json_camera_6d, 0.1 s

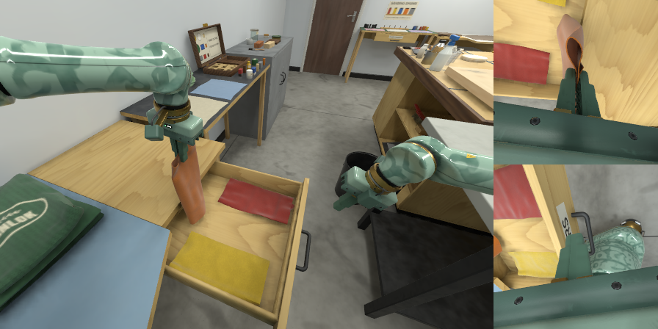R 257 114 506, -34 59 73, 87 48 2, 0. L -170 -22 472, -14 69 71, -93 -34 16, 4. Base. Head -3 43. Camera 1296, 0 -73 -68
{"right": {"position": [0.257, 0.114, 0.506], "rotation": [0.342, -0.642, 0.686, 0.875, 0.485, 0.017], "gripper": 0.000}, "left": {"position": [-0.170, -0.022, 0.472], "rotation": [-0.351, 0.638, -0.685, -0.927, -0.342, 0.155], "gripper": 0.004}, "base": [0.000, 0.000, 0.000], "head": [-0.053, 0.750]}

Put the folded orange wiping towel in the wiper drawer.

{"right": {"position": [0.257, 0.114, 0.505], "rotation": [0.342, -0.642, 0.686, 0.875, 0.485, 0.017], "gripper": 0.000}, "left": {"position": [-0.172, -0.012, 0.482], "rotation": [-0.354, 0.642, -0.680, -0.924, -0.350, 0.151], "gripper": 0.005}, "base": [0.000, 0.000, 0.000], "head": [-0.056, 0.750]}
